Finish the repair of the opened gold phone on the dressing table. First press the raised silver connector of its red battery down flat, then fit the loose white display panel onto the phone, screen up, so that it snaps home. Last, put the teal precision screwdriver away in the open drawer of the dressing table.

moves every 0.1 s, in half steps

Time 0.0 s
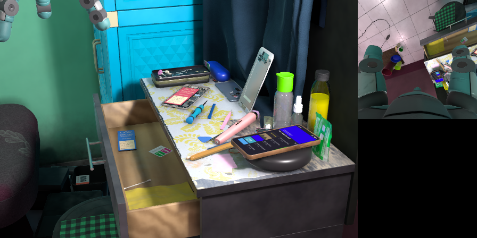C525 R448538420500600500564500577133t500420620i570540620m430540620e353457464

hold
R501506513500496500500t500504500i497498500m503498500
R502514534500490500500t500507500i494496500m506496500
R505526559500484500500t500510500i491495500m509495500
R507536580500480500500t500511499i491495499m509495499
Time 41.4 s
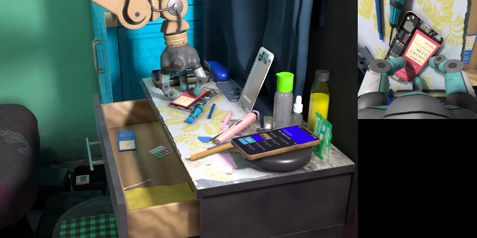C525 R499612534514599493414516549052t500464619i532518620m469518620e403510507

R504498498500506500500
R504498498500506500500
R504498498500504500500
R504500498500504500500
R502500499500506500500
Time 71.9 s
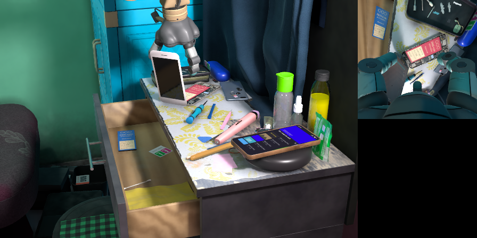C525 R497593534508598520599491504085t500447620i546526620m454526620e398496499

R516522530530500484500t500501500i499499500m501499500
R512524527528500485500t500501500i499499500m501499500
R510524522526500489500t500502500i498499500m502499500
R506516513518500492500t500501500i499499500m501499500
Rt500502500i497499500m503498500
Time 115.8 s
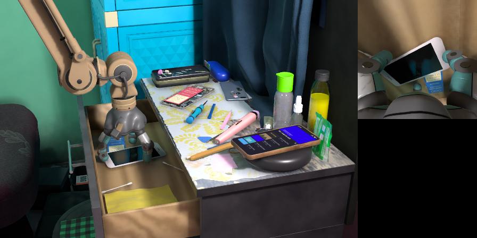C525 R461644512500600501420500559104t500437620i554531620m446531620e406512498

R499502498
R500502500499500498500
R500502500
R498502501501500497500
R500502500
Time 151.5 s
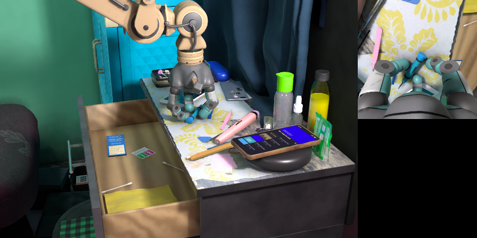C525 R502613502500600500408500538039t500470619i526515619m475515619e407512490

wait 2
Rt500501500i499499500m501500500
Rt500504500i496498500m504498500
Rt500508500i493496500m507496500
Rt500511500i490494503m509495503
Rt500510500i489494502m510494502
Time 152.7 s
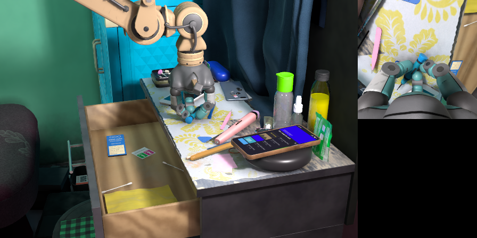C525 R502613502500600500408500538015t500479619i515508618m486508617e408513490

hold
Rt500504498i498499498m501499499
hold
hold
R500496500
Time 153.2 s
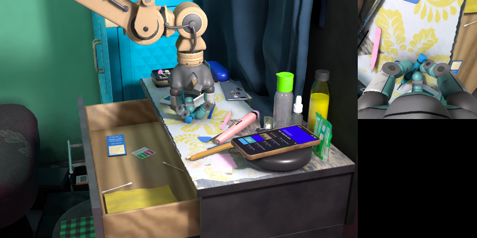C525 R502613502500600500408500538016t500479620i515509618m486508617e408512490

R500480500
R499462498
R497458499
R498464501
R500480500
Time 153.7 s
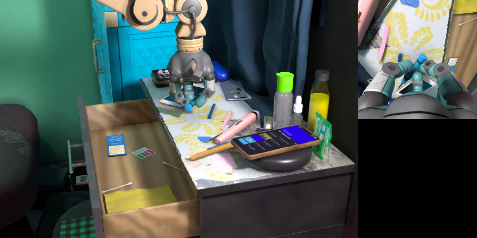C525 R502605502500600500408500538016t500479620i515508618m486508617e406508489

hold
hold
hold
R476500495
R451500489501498502500
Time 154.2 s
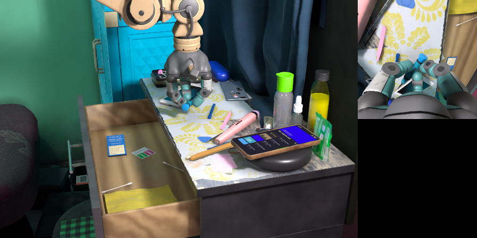C525 R499605501500600500408500538016t500479620i515508617m486508617e405505489

R428498482
R415500477500498500500
R406500476500496500500
R406500476
R416502479
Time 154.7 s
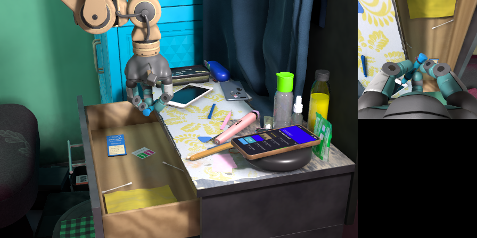C525 R476605496500600500407500536016t500479620i515508617m486508617e396489487

R428506482500498500500
R445516485
R460526489
R475542494
R486554498
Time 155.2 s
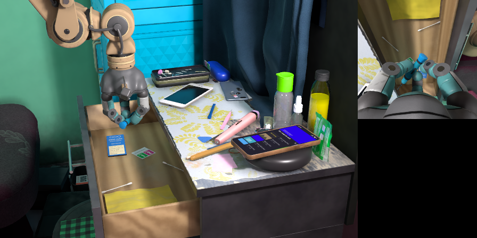C525 R464613493501600500406500535016t500479620i515508617m486508617e394486486

R495566498
R500572500
R500574500
R498574501
R500566500
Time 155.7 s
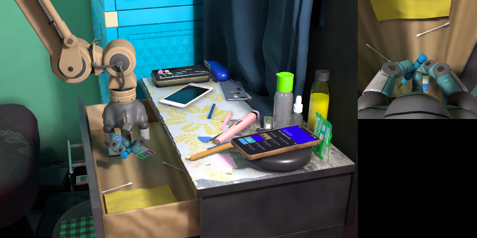C525 R464631493500600500406500535016t500479620i515508617m486508617e403500487

R500556500
R500544500
R500534500
R500528500
R500524500
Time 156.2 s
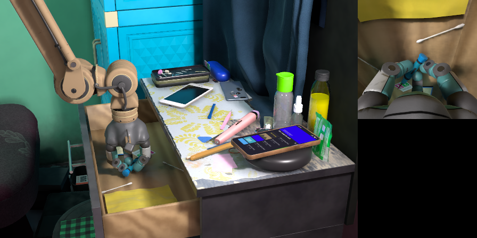C525 R464644493500600500406500535016t500479620i515508617m486508617e407511487

R498514501t500502498i501501500m498501500
Rt500497499i506503501m494504501
Rt500494500i509505502m491505502
Rt500494500i509505502m490506503
Rm493504502
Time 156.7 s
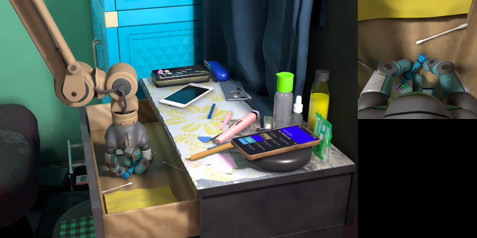C525 R464645493500600500406500535031t500474619i522513619m478513619e408512487

hold
hold
hold
hold
hold
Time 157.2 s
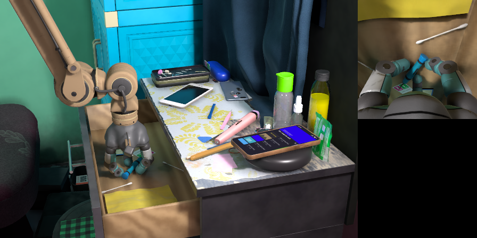C525 R464645493500600500406500535036t500472619i524514620m476514620e408512487

hold
R500478500
R500454500
R499432498
R500416500
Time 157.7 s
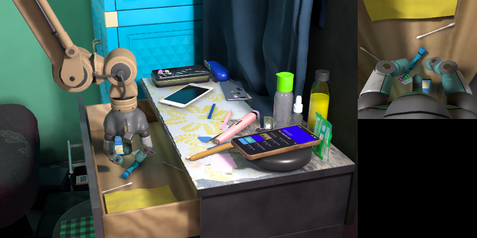C525 R464634493500600500406500535036t500472619i524514620m475514620e405505487

R500406500
R500404500
R499406498
R497408499
R498416501
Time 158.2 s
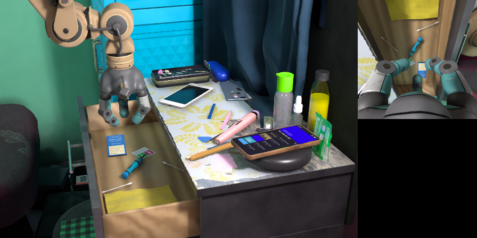C525 R464611493500600500406500535036t500472619i524514620m475514620e394486486

R500428500
R500446500
R500462500
R500480500
hold
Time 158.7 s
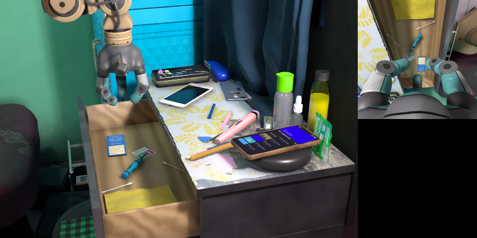C525 R464598493500600500406500535036t500472619i524514620m475514620e387478485

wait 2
R500498500
R493504499500504500500t500496500i503502500m497502500
R483512497500510500500t500492500i506504500m494504500
R471522493500520500500t500492500i507504500m493504500
R458530490501528502500
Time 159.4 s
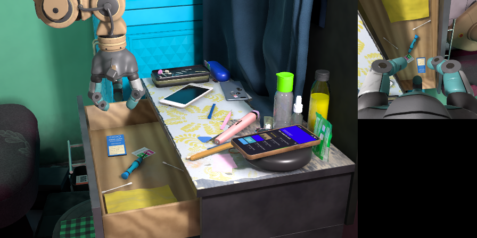C525 R459602492500600500411500545048t500465619i529517619m471517619e387478485

R449536488501532502500
R446538487500534500500
R451536489498534501500
R458534490498530501500
R466534493500522500500
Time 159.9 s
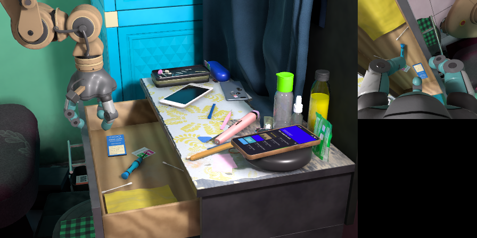C525 R446612489500600500428500569052t500464619i532518620m468518620e389479484

R476536495500514500500
R488540497501508502500
R495542498
R499538498
R502532499
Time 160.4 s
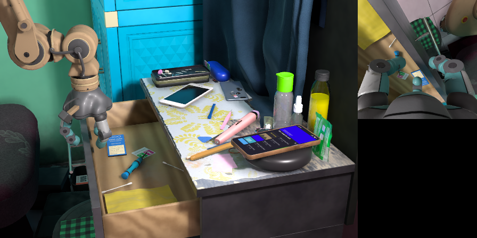C525 R444622488500600501431499573052t500464619i532518620m468518620e395487484

R507524501
R515512504
R520502506
R523500507
R525500506
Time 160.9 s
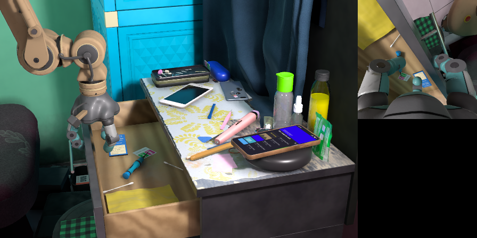C525 R448625489499600501431499573056t500464619i536521620m468518620e397491485

R527500507i495497499
R527500507i494496499
R527500507i493496498
R527500507i492495498
R527500507i491495498
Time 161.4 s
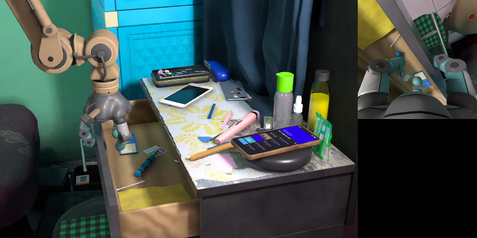C525 R455625491499600501431499573055t500464619i535520620m468518620e398492485

R522500505
Ri491495497
Ri492495497
hold
hold
R496494500i493496497
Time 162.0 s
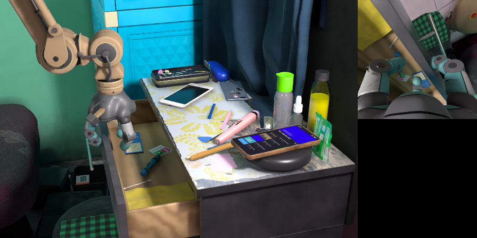C525 R457625491499600501432499573052t500464619i532518620m468518620e399493486

R490488498i493496497
R493478499
R497466499t500498500i497498498m499501500
R500448500t500495500i503502500m496503500
R500432500t500491500i509505501m493504500
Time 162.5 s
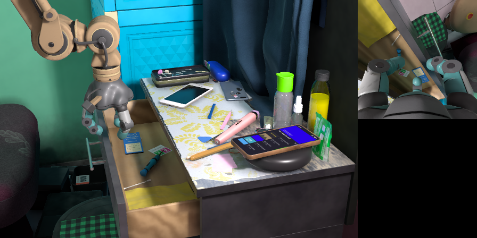C525 R456617491500600501431499573051t500462619i527516617m467519620e395487485

R497424499i511507502m493504500
R497424499i510506502
R500430500
R500440500
R500454500
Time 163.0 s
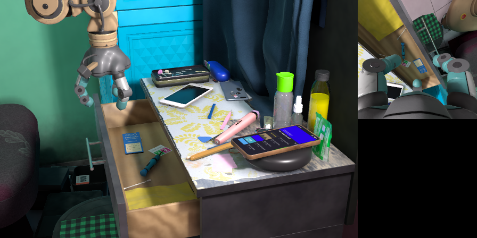C525 R455597491500600501431499573070t500455619i539522620m461523620e384475484

R498468501
R500484500
R500494500
hold
hold
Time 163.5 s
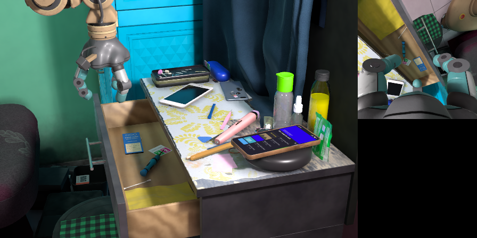C525 R455594491500600501431499573070t500455619i539523620m461523620e381472484

hold
hold
hold
hold
hold
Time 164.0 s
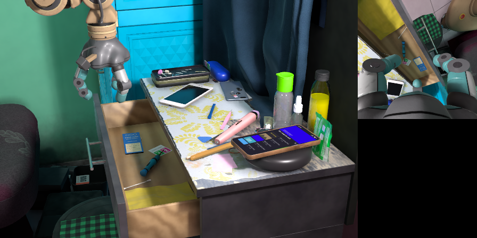C525 R455594491500600501431499573070t500455619i539523620m461523620e381472484

done
